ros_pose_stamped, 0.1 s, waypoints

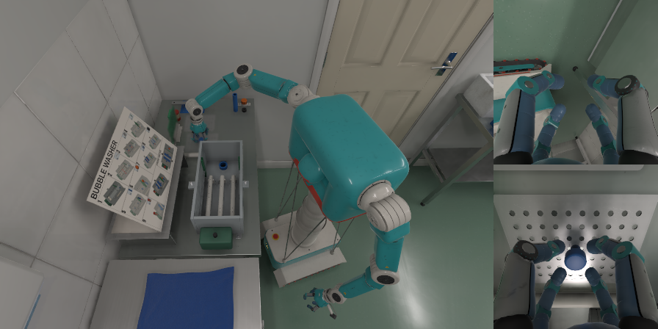R 479 -509 835, 1 2 -100, -45 89 2, 37, tips 0 -25 123, 26 0 123, 0 25 123, -25 0 123. L 176 371 413, 46 -15 -88, 57 80 16, 40, tips 0 27 123, 26 0 123, 0 -26 123, -26 0 123. Base. Camera 534 473 1883, -18 -56 -81, -95 32 -1
right_pose: {position: {x: 0.4792, y: -0.5094, z: 0.8346}, orientation: {x: -0.234, y: 0.972, z: 0.010, w: 0.006}}
right_gripper: {position: 0.0374}
right_thumb: {thumb_x: 0.0000, thumb_y: -0.0253, thumb_z: 0.1233}
right_index: {index_x: 0.0257, index_y: 0.0000, index_z: 0.1233}
right_middle: {middle_x: 0.0000, middle_y: 0.0255, middle_z: 0.1233}
right_ring: {ring_x: -0.0253, ring_y: 0.0000, ring_z: 0.1231}
left_pose: {position: {x: 0.1760, y: 0.3707, z: 0.4134}, orientation: {x: 0.313, y: 0.917, z: 0.005, w: 0.248}}
left_gripper: {position: 0.0396}
left_thumb: {thumb_x: 0.0000, thumb_y: 0.0266, thumb_z: 0.1232}
left_index: {index_x: 0.0264, index_y: 0.0000, index_z: 0.1228}
left_middle: {middle_x: 0.0000, middle_y: -0.0264, middle_z: 0.1229}
left_ring: {ring_x: -0.0264, ring_y: 0.0000, ring_z: 0.1228}
base: {forward: 0.0000, left: 0.0000, turn_left: 0.000}

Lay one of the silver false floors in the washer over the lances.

right_pose: {position: {x: 0.4795, y: -0.5094, z: 0.8341}, orientation: {x: -0.233, y: 0.972, z: 0.010, w: 0.006}}
right_gripper: {position: 0.0268}
right_thumb: {thumb_x: 0.0000, thumb_y: -0.0163, thumb_z: 0.1233}
right_index: {index_x: 0.0167, index_y: 0.0000, index_z: 0.1233}
right_middle: {middle_x: 0.0000, middle_y: 0.0165, middle_z: 0.1233}
right_ring: {ring_x: -0.0173, ring_y: 0.0000, ring_z: 0.1231}
left_pose: {position: {x: 0.1756, y: 0.3713, z: 0.4136}, orientation: {x: 0.314, y: 0.917, z: 0.000, w: 0.248}}
left_gripper: {position: 0.0394}
left_thumb: {thumb_x: 0.0000, thumb_y: 0.0268, thumb_z: 0.1226}
left_index: {index_x: 0.0267, index_y: 0.0000, index_z: 0.1229}
left_middle: {middle_x: 0.0000, middle_y: -0.0267, middle_z: 0.1230}
left_ring: {ring_x: -0.0267, ring_y: 0.0000, ring_z: 0.1229}
base: {forward: 0.0002, left: 0.0000, turn_left: -0.001}
